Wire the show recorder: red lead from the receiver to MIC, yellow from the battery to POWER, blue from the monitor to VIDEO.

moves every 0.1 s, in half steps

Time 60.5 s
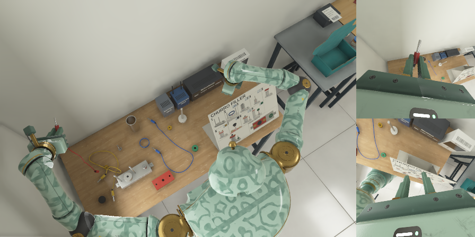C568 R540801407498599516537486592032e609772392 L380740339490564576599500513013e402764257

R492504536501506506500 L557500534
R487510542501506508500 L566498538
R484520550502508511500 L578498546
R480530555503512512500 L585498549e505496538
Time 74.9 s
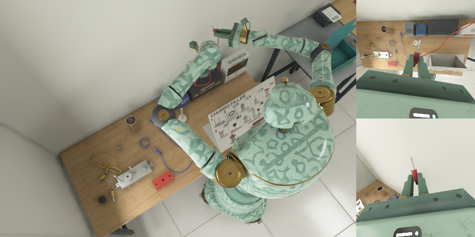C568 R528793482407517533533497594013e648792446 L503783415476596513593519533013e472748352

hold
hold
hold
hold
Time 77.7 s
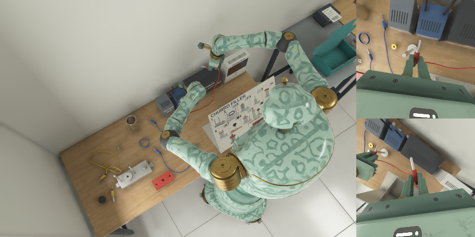C568 R523833455483598504520500598013e605773449 L491868418476596511584515552013e474805347

hold
R501500498
L498498499
hold
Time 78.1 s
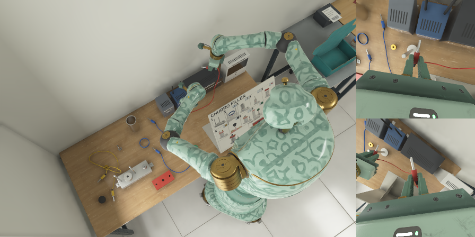C568 R523833455483599503520500598013e604773449 L491869418476596511584515552013e474806347

L500498500
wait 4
R501498498
hold
hold
hold
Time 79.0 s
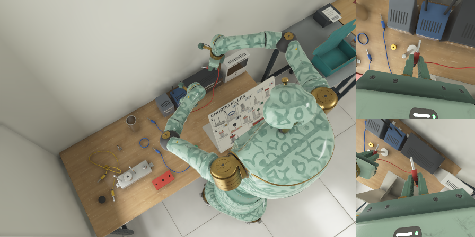C568 R523833455483599503520500598013e604773449 L491869418476596511584515552013e474806347

L509522504498500503500
L519546508496500505500
L528574515495500506500
L530588519495500506500
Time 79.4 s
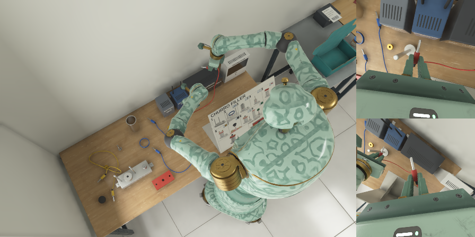C568 R523833455483599503520500598013e604773449 L494878420473596508584519551013e480810351

L530592517496500505500
L522584514
L513564507500502503500
L504542501
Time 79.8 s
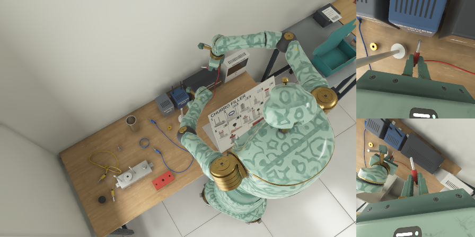C568 R524833455483599503520500598013e604773449 L499895423471595506583522551013e493817356

L501520498
L500506500
hold
hold
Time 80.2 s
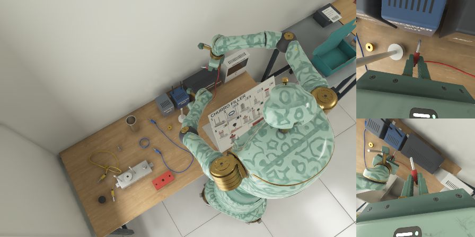C568 R523833455483599503520500598013e604773449 L499898423470595507583522551013e494818356

hold
hold
L498500499
L488502496
L479502495
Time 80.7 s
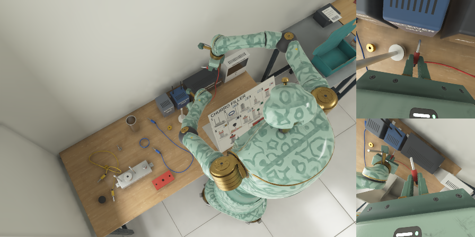C568 R524833455483599503520500598013e604773449 L497898423470595506583523550013e494818355

L480502498
L483502503
L488500506
L491498509
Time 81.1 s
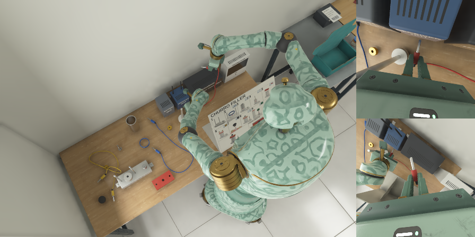C568 R523833455483599503520500598013e604773449 L494898424470595506583523551013e493817355

L493498510
L495498511
L495498511
L493498510
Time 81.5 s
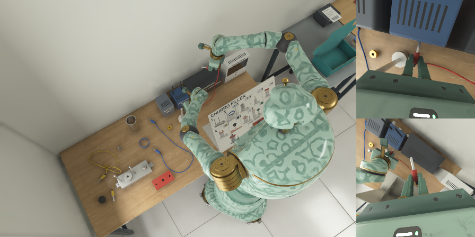C568 R524833455483599503520500598013e604773449 L493898426470595506583522551013e495817357

hold
hold
R501498498
hold
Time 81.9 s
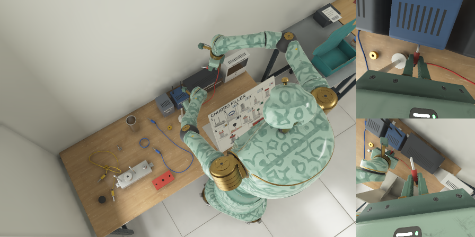C568 R524833455483599503520500598013e605773449 L492898426470595507583522551013e495816357

hold
hold
L498500503
L496500509
L492500514
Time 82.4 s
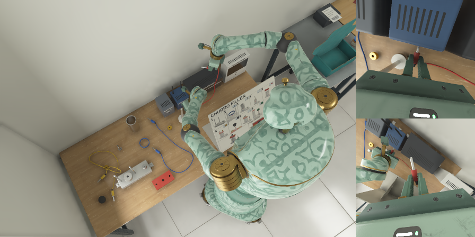C568 R524833455483599503520500598013e605773449 L492898427470595506583523551013e496816358

L490500517
L490498517500500500500
L490498517
L488500521
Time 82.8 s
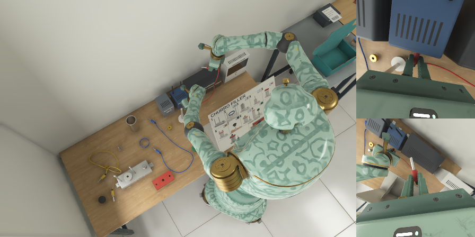C568 R524832454483598503520500598013e604773449 L490898429471596505583523551013e500815361

L484500526
L484498526502500501500
L485498521
L484498523
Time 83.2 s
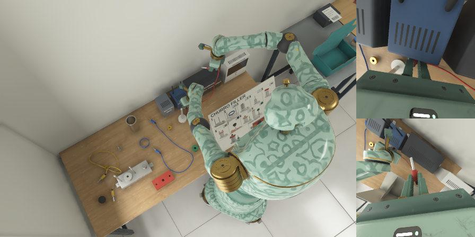C568 R524832454483598504520500598013e604773449 L489898431472596503583523551013e507813365

hold
hold
hold
hold
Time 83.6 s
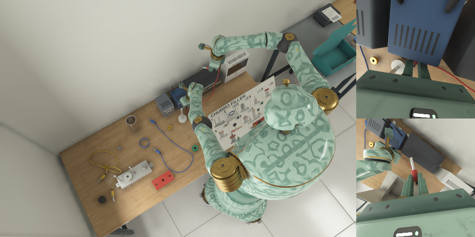C568 R524832454483598504520500598013e605773449 L489898431472596502583523551013e509812367

L494498508
L500498497
L502498494
L502496497503500500500
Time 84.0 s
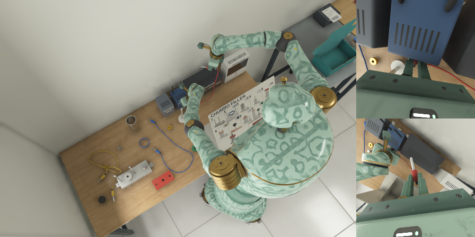C568 R523833455483599503520500598013e605773449 L489898431471596505583523551013e501814362

L502496497
hold
hold
hold
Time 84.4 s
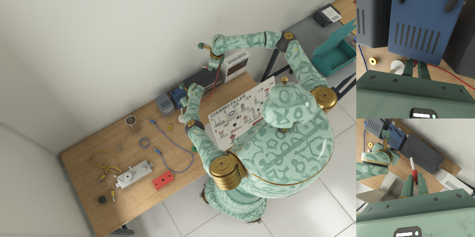C568 R523833455483599503520500598013e605773449 L489898431471596505583522551013e501814362

L502498497
hold
hold
hold
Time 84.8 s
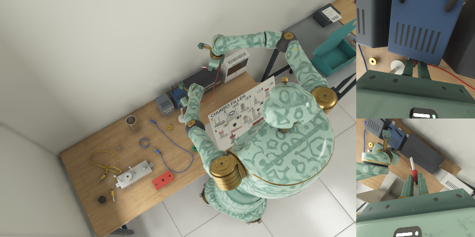C568 R523833455483599503520500598013e605773449 L489898431471596505583522551013e502814362

L501498496500500500520
hold
hold
hold
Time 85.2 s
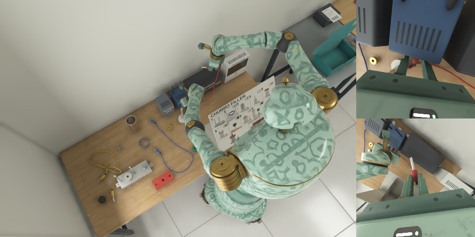C568 R524833455483599503520500598013e605773449 L489898431471596505583522551033e501814362

L500498500
R501500498500506500500 L504476501
R501504496500516500500 L508448499500502500500
R500520493500530497500 L502418494497508498500
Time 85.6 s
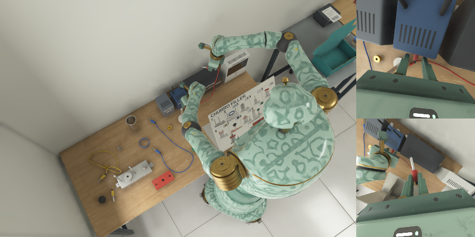C568 R524834455484599504528500596013e604773449 L490891431471596506584522550033e497814361

R498540489499542494500 L494398488495514494500
R494562484497550493500 L480398480491520489500
R494580478496552495500 L469408475489526487500e431460473
R495594472496552495500 L458422470488530486500
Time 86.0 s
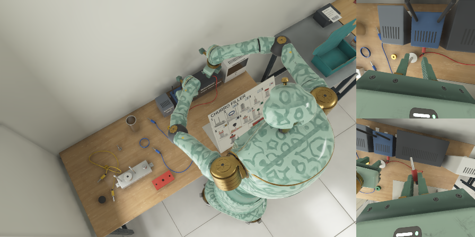C568 R523848451491599506560500580013e599777447 L485871426479598505592518534033e482807355

R496604465497552498500 L452432463486532485500
R495602462497546498500 L454448465485530487500
R498592462497538498500 L458462470487526491500
R505570466498528499500 L469476478490518493500
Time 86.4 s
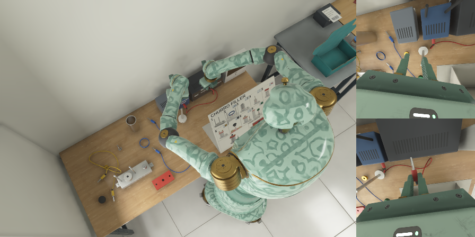C568 R522869443496600506582500557013e592787442 L476861420487599500598513513033e473802349

R507540473499516502500 L482486487494510495500
R507518483
R505506494500502500500 L500498497
R501500498
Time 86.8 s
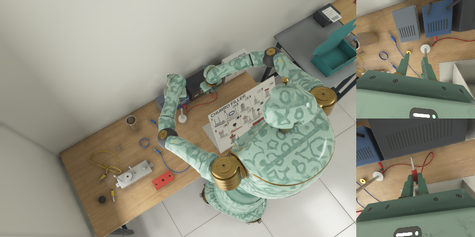C568 R523873440496600506585500553013e592790441 L475860419489599498599511511033e472800348

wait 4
L500498500
R500498500
hold
hold
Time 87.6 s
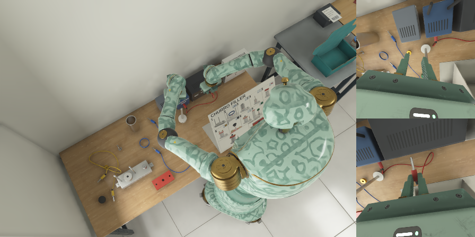C568 R523872440496600506585500553013e592790441 L475860419489599498599511511033e472800348

R493516485505500504500
R484536471510500507500
R468560462516500509500
R455576463521500512500
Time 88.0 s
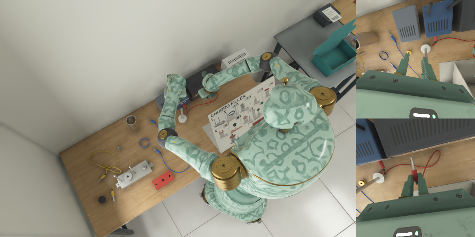C568 R518882435491599514585500553013e589795438 L475860419489599498599511511033e472800348

R453580466519500514500
R461574472518500513500e460546449
R476554482511500508500
R485536489506500505500
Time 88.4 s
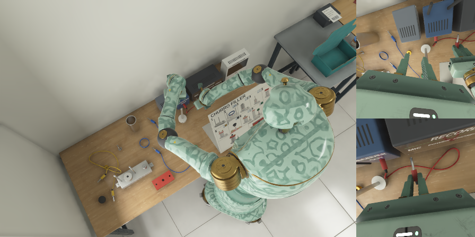C568 R511896430485596524585500553013e581804428 L475860419489599498599511511033e472800348

R495518496
R498506499
hold
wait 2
R505502504
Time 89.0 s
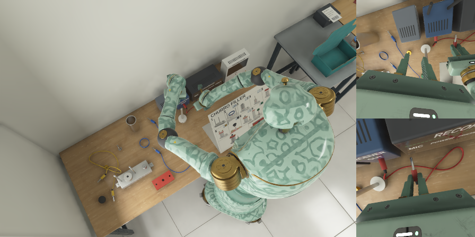C568 R511897430484596525585500553013e580806426 L475860419489599498599511511033e472800348

R513506512
R516508516
R511508515
R505504513
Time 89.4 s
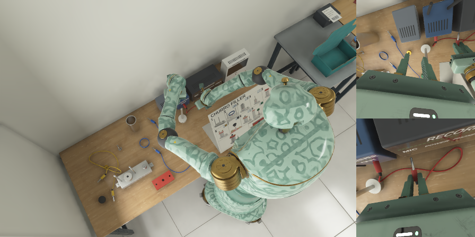C568 R513899433484596525585500553013e582807427 L475860419489599498599511511033e472800348

R499500512
R495498511
R493500510
R495500511
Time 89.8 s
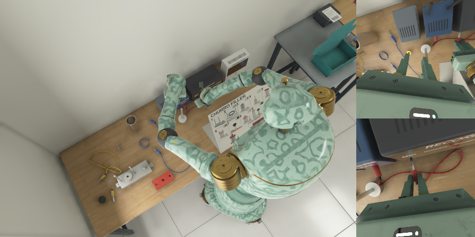C568 R512899435484596524585500553013e581807427 L475860419489599498599511511033e472800348

R495498511
R496498509
hold
hold
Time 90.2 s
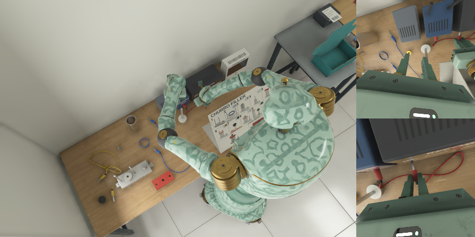C568 R511899437484596525585501553013e581807426 L475860419489599498599511511033e472800348

hold
R499498502
R494500508
R492500514
R491498516
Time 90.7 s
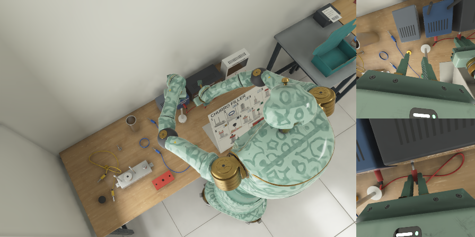C568 R511899438484596524585500552013e580807425 L475860419489599498599511511033e472800348

R490500517
R490500517
R489500519
R487498525502500501500
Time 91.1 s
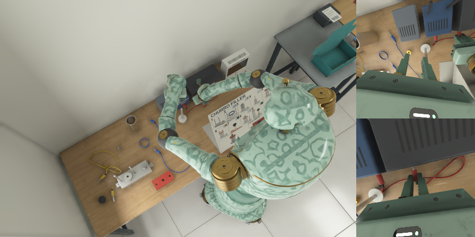C568 R509899440485596524585500552013e579808423 L475860418489599498599512511033e472800348

R487498525
R488498523
R489498522502500501500
hold
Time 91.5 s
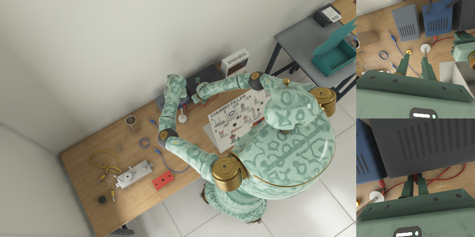C568 R508899441486596523585500552013e577809421 L475860418489599498599512511033e472800348

hold
hold
hold
R497500510
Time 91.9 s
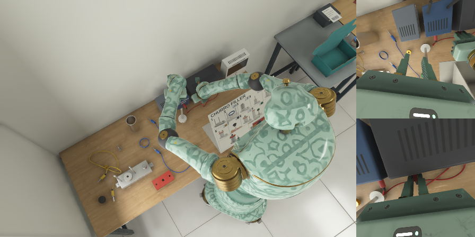C568 R508899441486597522585500552013e577809421 L475860418489599498599512511033e472800348

R503500500
R505498496
hold
hold
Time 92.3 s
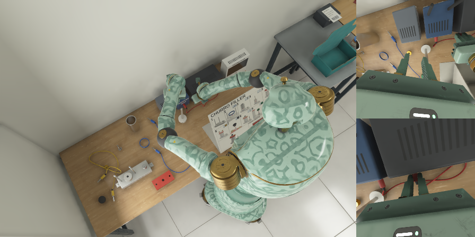C568 R508899441485596524585501553013e579808424 L474861419489599498599511511033e471800348

hold
hold
R503498500500500500500
hold
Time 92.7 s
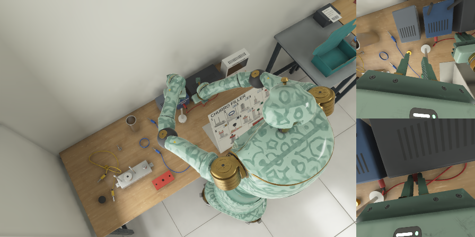C568 R508899441484596523585501553013e579808423 L474860419489599498599511511033e472800348

hold
hold
R501498498500500500500
hold
hold
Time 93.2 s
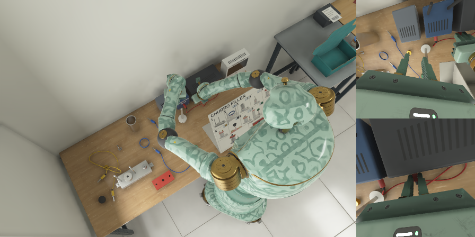C568 R509899441484596523585501553013e578808423 L475860419489599498599511511033e472800348

hold
R503498500500500500520
hold
hold
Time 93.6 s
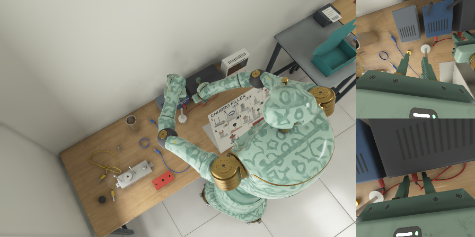C568 R509899441484596523585501553033e579808423 L475860419489599498599511511033e472800348

R501492498 L502498501500508500500
R505478496503500500500 L503498502500520500500
R510462497503496500500 L505494506501534498500
R514452501500490500500 L510490510501546498500
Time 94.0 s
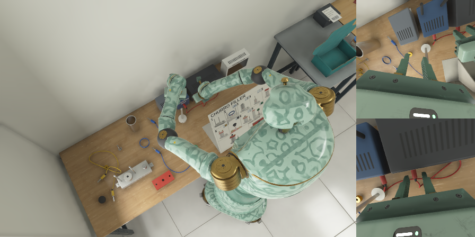C568 R510893441484596524584500555033e581805427 L475860420489599500599511493033e471801348

R516448504498484499500 L516484516501554498500
R519448508500480500500 L520482520501556498500
R522450511501478498500 L522478524501556498500
R522450514501474498500 L524476525501556498500
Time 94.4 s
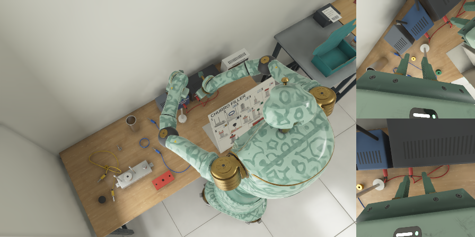C568 R514883443481596522575500567033e588799436 L479856424491599505588510454033e472800349

R524452515500472497500 L527474524500556497500
R523454516498470499500e537464531 L529472525500556497500
R524454518498468499500 L529470528500556497500
R527456517500468500500 L528470530500554497500
